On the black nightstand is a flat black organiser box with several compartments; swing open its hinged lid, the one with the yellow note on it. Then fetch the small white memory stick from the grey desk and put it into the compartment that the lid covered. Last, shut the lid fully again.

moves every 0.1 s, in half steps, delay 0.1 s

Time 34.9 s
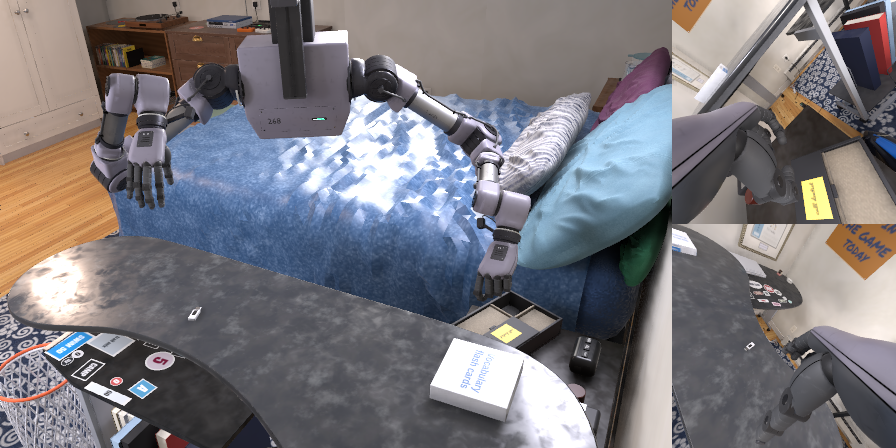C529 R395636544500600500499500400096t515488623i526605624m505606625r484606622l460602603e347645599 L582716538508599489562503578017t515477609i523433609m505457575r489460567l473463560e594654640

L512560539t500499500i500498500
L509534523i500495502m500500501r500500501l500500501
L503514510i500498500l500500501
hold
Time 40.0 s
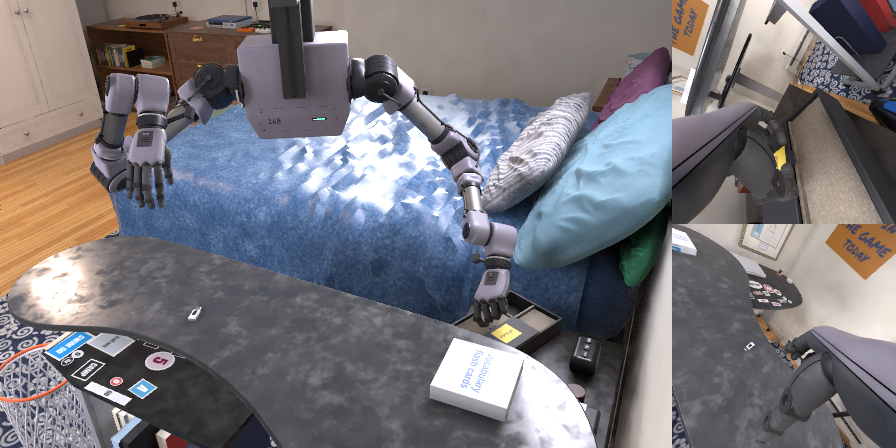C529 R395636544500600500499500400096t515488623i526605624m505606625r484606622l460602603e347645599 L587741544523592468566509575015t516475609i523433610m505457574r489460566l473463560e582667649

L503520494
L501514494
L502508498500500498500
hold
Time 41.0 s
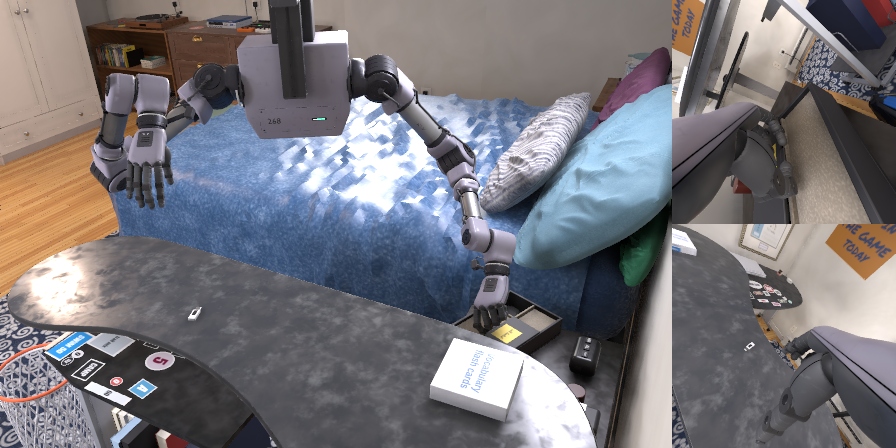C529 R395636544500600500499500400096t515488623i526605624m505606625r484606622l460602603e347645599 L588745543524591467566509575010t516471608i522436609m505457574r489460566l473463560e579670648

Lt500503500i500505500
Li500502500
Lt500499499i500501499m500500499r500500499l500500499
Li500502498m500500497r500500497l500500497
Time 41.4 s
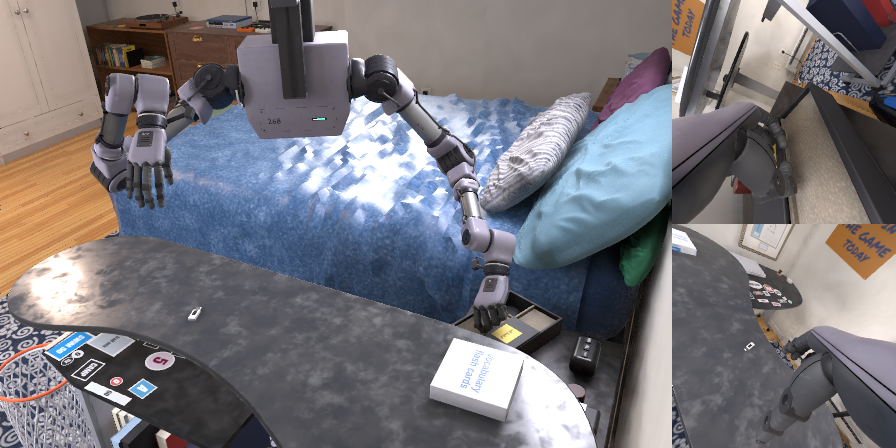C529 R395636544500600500499500400096t515488623i526605624m505606625r484606622l460602603e347645599 L587745543524591467566509575009t515472609i522439610m505457574r489460566l473463560e579670648

L502496500500500502500t500495499i500503499
L502490500502500504500t500497499m500500497r500500497
L504480500507500505500m500500497r500500497l500500498
L506472497511500507500m500500497
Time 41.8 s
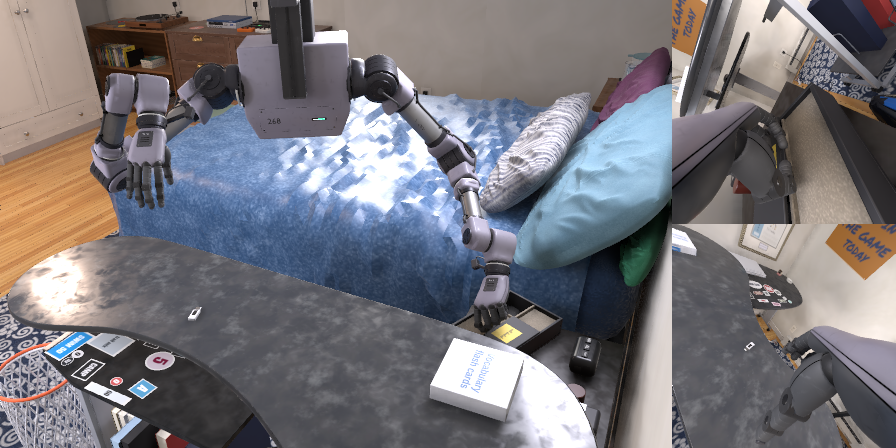C529 R395636544500600500499500400096t515488623i526605624m505606625r484606622l460602603e347645599 L587744543523592468566510575007t515470608i522439610m505456571r489460563l473463557e580669648

L507464493513500511500i500504498m500500497r500499498l500499498
L511458489515500512500r500499498
L514454482518500514500m500500498l500499499
L517454476520500514500l500499499
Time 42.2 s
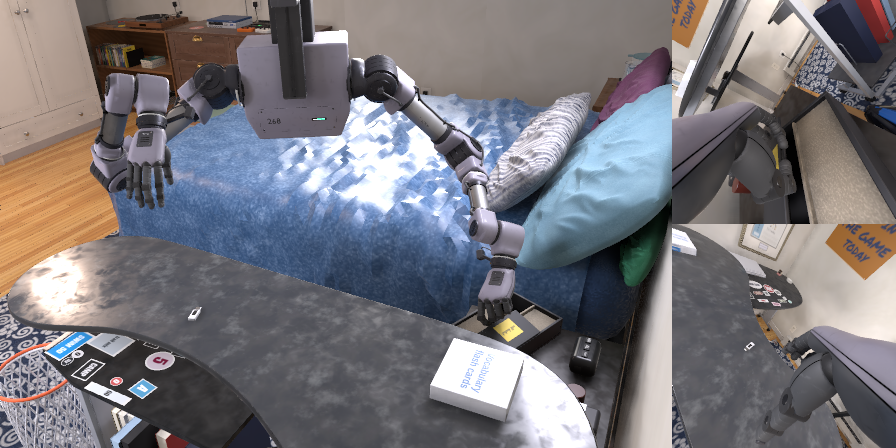C529 R395636544500600500499500400096t515488623i526605624m505606625r484606622l460602603e347645599 L588737542517596476565507576007t515470608i522439610m505456568r488459560l473462555e585664645

L523454469522500516500
L526458465522500516500
L530464462522500516500
L532470458522500516500
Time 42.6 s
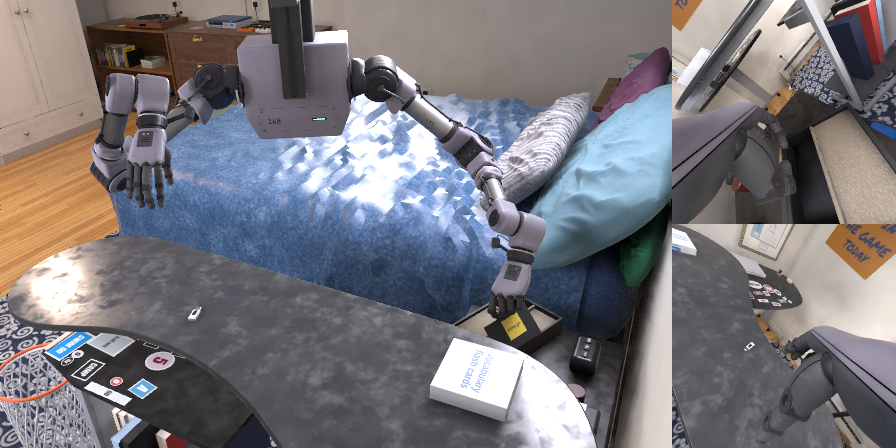C529 R395636544500600500499500400096t515488623i526605624m505606625r484606622l460602603e347645599 L592728537507599491564503577007t515471608i522440609m505456567r488459559l473461554e589660634

L530480459520500514500
L530486460517500512500
L526492463517500512500
L525496467515500510500
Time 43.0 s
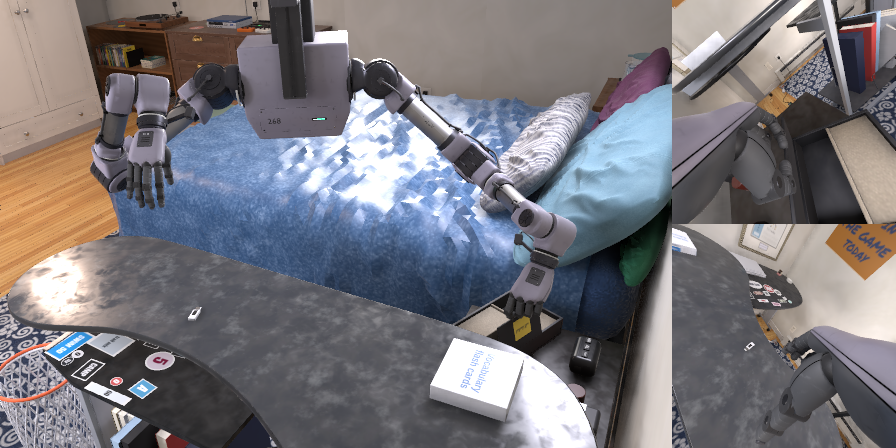C529 R395636544500600500499500400096t515488623i526605624m505606625r484606622l460602603e347645599 L598724530497600504564499577007t515471608i522440609m505456566r488459559l473461554e585661615

L519498472513500509500
L514502478509500505500
L507502489506500501500t501496499i500503499
hold
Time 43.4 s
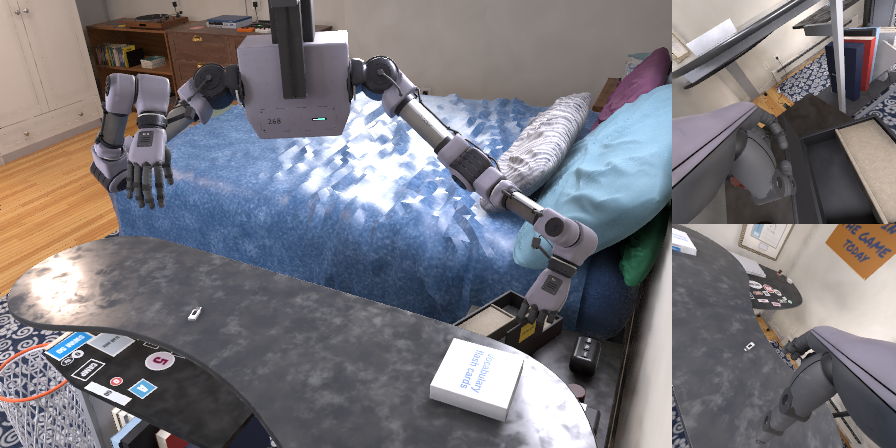C529 R395636544500600500499500400096t515488623i526605624m505606625r484606622l460602603e347645599 L602723523489598514564497576007t515471608i522441609m505456566r488459559l473461554e579656596

hold
L500500500500500500500i500502499
Lm500500501r500500501
Ll500500501
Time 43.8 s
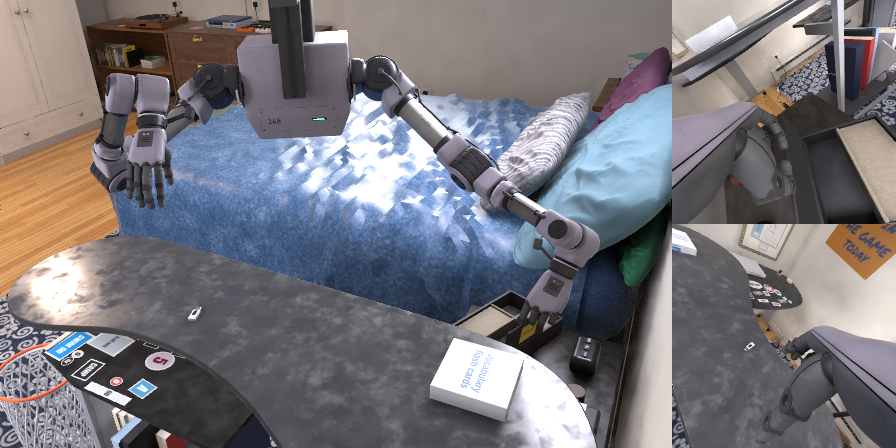C529 R395636544500600500499500400096t515488623i526605624m505606625r484606622l460602603e347645599 L602723523489598515565496576007t515471608i522441609m505456566r488459559l473461554e578655594

Lt501497499
Lt500499500i500501500
Lt500501500i500499500m500500499r500500499l500500499
L500498500l500500499
L500496500t500501500
L500484500t500501500i500499500
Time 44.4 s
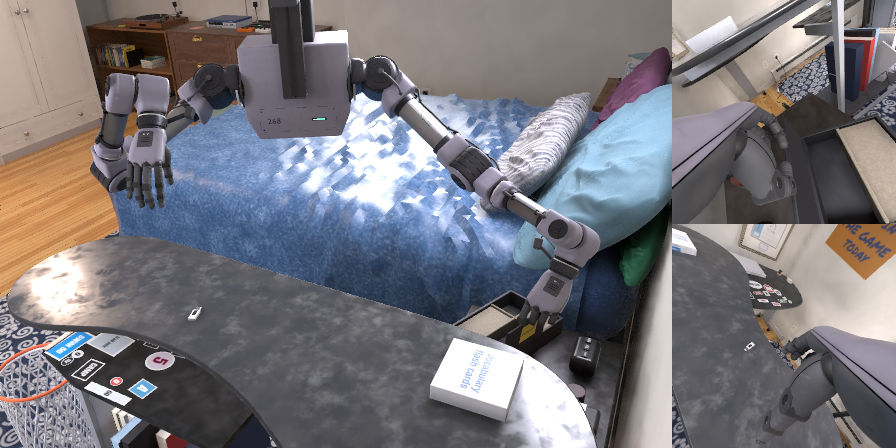C529 R395636544500600500499500400096t515488623i526605624m505606625r484606622l460602603e347645599 L602723523489598515565496576009t515472608i522440609m505456567r488459559l473461554e578655594

L498470498t500502500i500498500
L494454497t500505500i500493500m500500503r500501502l500501502
L483442494i501493500m500500505r500501504l500501504
L462432488500502500500t501502500m500500506r500501505l500501504
